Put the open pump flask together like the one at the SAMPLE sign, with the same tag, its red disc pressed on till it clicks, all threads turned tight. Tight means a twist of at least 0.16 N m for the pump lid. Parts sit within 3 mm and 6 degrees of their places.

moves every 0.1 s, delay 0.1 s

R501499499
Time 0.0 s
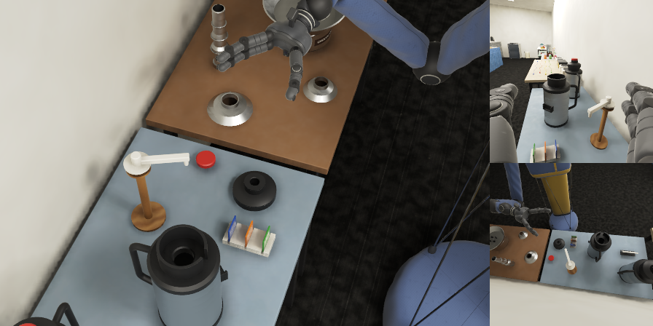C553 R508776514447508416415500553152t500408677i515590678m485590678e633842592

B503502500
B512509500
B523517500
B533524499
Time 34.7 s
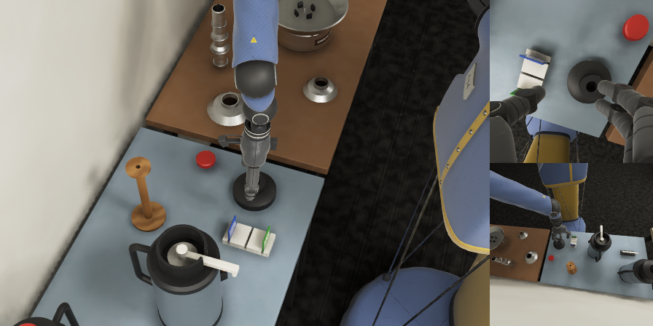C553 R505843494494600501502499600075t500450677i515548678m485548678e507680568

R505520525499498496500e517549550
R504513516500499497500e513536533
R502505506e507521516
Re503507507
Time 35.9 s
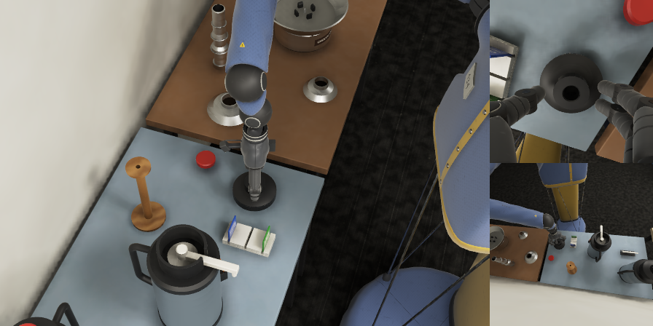C553 R507861504500600500499500600075t500450677i515548678m485548678e515715593

R501507499
R500501499
hold
hold
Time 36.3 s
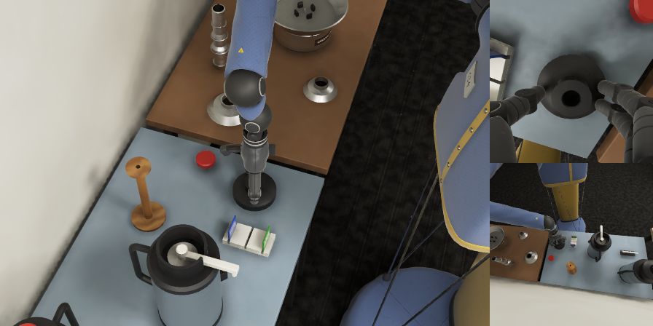C553 R507864504500600500499500600075t500450677i515548678m485548678e515721594

hold
hold
R501499498
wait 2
R501498499
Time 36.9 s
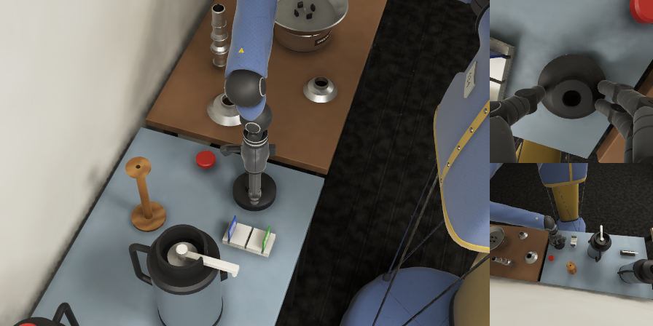C553 R507864504500600500499500600075t500450677i515548678m485548678e515721594

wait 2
Rt500508500i500492500m500492500
Rt500512500i500488500m500488500
Rt500512500i500488500m500488500
Rt500512500i500488500m500488500
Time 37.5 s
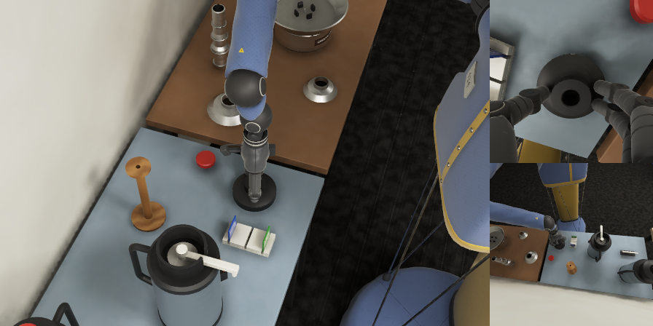C553 R507864504500600500499500600060t500458677i515540678m485541679e515720594

Rt500507498i500495499m500494498
Rt500523493i500485496m500484495
Rt500536486i500474492m500473492
Rt500539484i500471491m500471491
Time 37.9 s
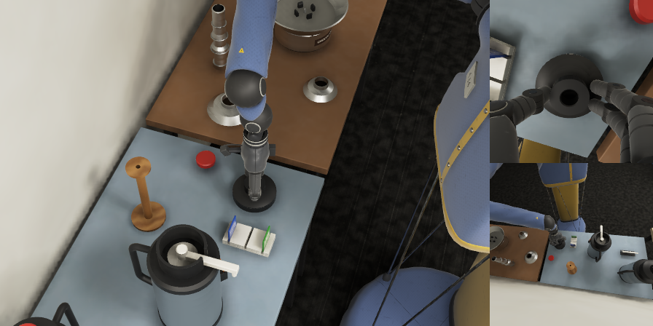C553 R507864504500600501499499600048t500464676i515535677m485534677e515720594

R501495499t500538485i500473492m500469491
R501485499t500538485
R499472496500498500500
R496460490500496500500
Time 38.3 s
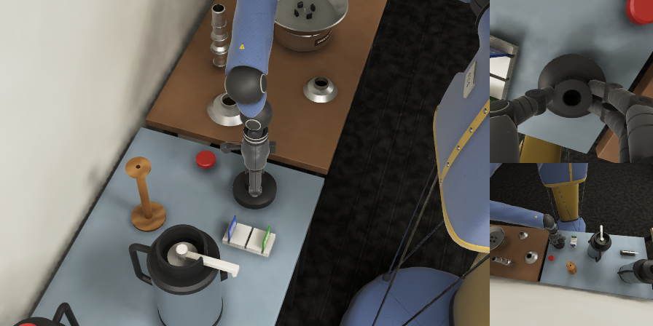C553 R507860504500600500498500600045t500466676i515532677m485534677e516719595

R493455481500494500500e495470491
R489455475500491500500e491469482
R488457471501490500500e489469478
R487457470501489500500e489469476
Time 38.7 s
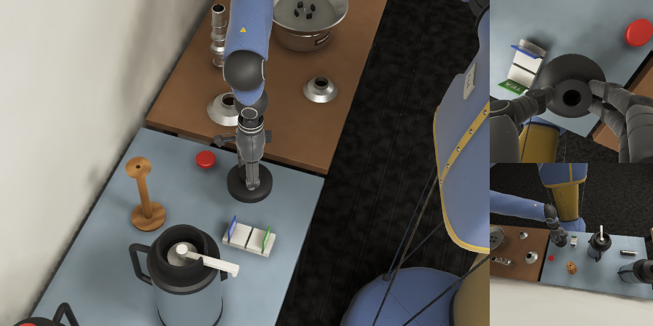C553 R503841495499600500487500599045t500466676i515532677m485534677e513706590

R488457470500489499500e492471478
R488457471500490499500e494472480
R488457472500490500500e495473479
R487456470500489500500e496471480
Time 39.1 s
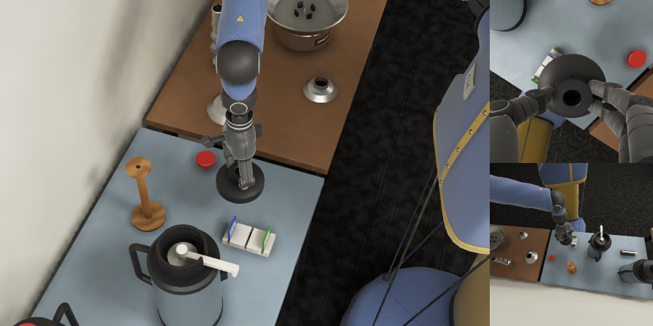C553 R497823482500600500471500596045t500466676i515532677m485534677e509692579

R487457470500489500500e497472478
R488458471500489500500e498473478
R488458471500490500500
R488456470500490500500
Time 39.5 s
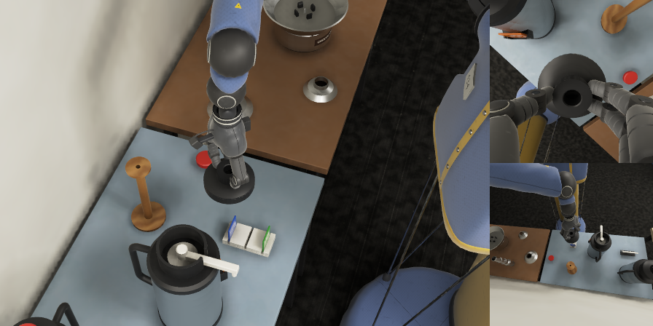C553 R492804469500600500455500590045t500466676i515532677m485534677e508679569

R488459469500489500500
R486462466500489500500
R483470462500489500500
R481481457500488500500e493488459
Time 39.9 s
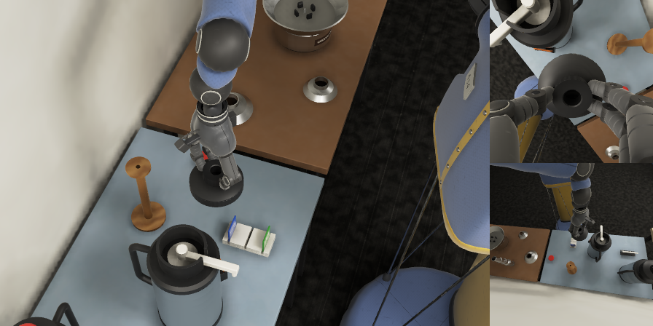C553 R485787455500600500441500581045t500466676i515532677m485534677e507667557

R480492453500489501500e491494454
R479500452500489501500e490501452
R480504454500490501500
R482506457500491501500
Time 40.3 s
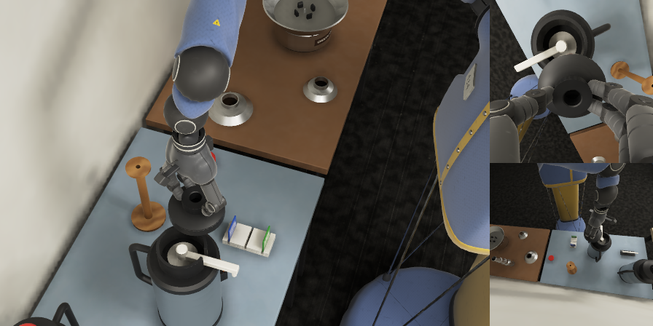C553 R476784435500600500428500569045t500466676i515532677m485534677e504664536

R485506464499492501500
R489504474499494501500
R494501486500497501500
R499500494
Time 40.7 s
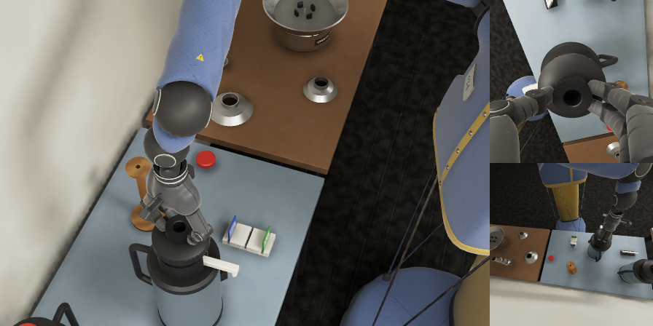C553 R470787421500600500421500561045t500466676i515532677m485534677e502666520

hold
hold
hold
R502504500t500537485m500469490
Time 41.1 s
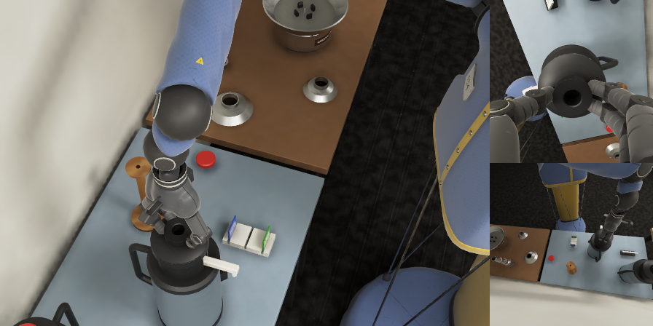C553 R469787420500600500421500561045t500466676i515532677m485534677e502666518

R502510501499500500500
R502510501
R502508500
R501507499
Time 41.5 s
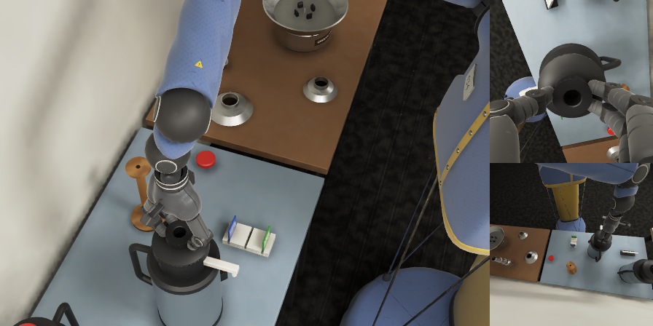C553 R470791421500600499421500561045t500466676i515532677m485534677e501669520

R501506499500502500500
R501503499501512500500
R501503499500525500500
R501503500500537500500
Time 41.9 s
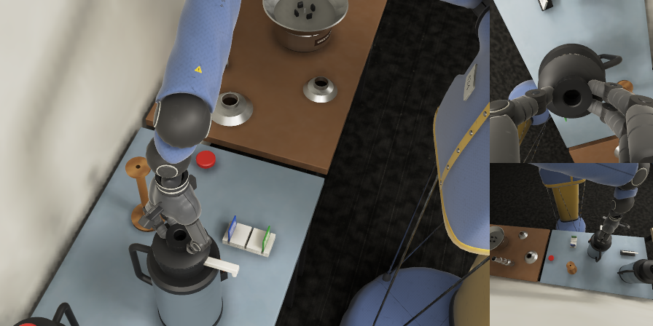C553 R470793421499600500429500571044t500466676i515532677m485533677e500671519

R501503500500546500500
R501503500500549500500
R501503500500548500500e495518503
R501503500500547500500
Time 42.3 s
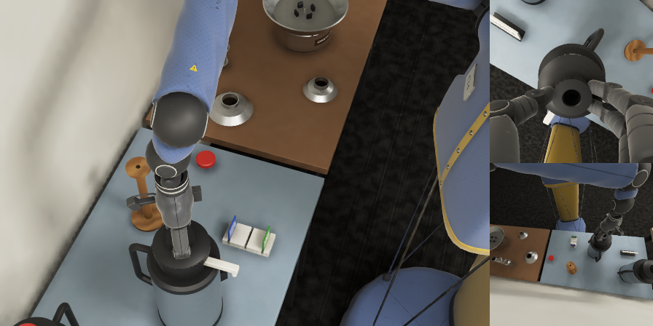C553 R469793421499600500491500600044t500465676i515532677m485533677e498678521

R501503500500548500500
R501502500500548500500
R501502500500548500500
R501502500500548500500
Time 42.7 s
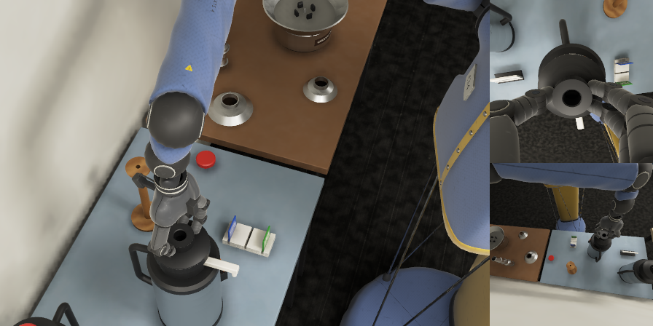C553 R469793421500600500559500580044t500465676i515532677m485533677e496684522

R502503500500547500500e499503498
R502503500500544500500e501494498
R502502500501543500500
R502502500500542500500
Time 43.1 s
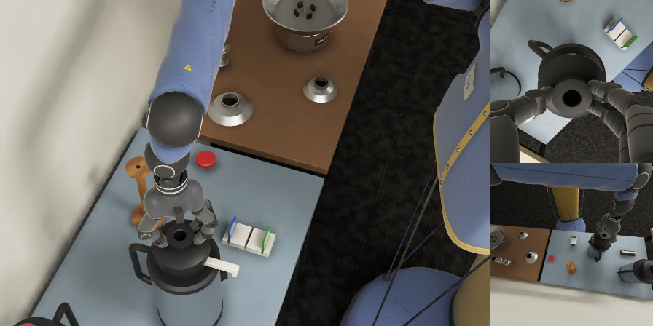C553 R469793421500600501597500523044t500465676i515532677m485533677e496686522

R502503500500542500500e500500500
R502503500500543500500e501495497
R502502500501543500500
R502502500500542499500e497514501
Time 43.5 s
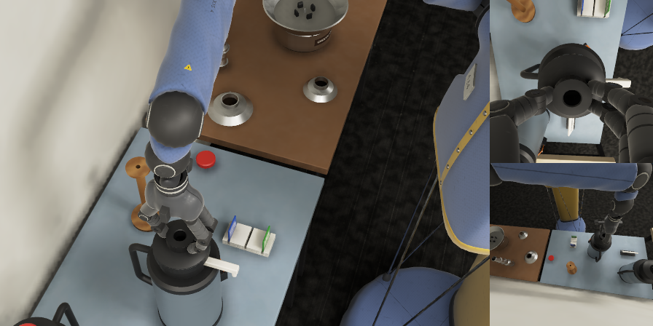C553 R469793421500600500592500460044t500465676i515532677m485533677e496686523

R502503500500542499500e500499499
R502503500500543500500e501495499
R502503499500542500500
R502503500500543499500e497514500
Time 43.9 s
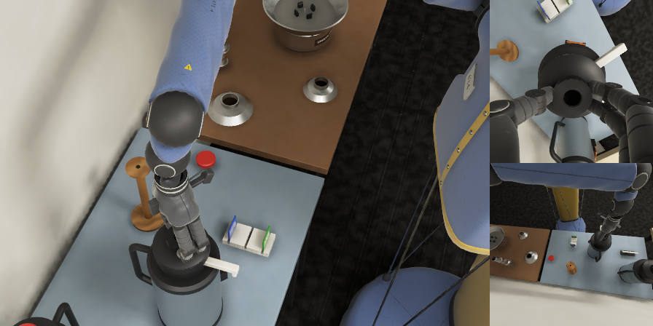C553 R470793421500600500549500413044t500466676i515532677m485533677e496686523

R502503499500543499500e500500499
R502503499500542500500m500469489e500499499
R502503499500542500500
R501503499500543499500e498510502
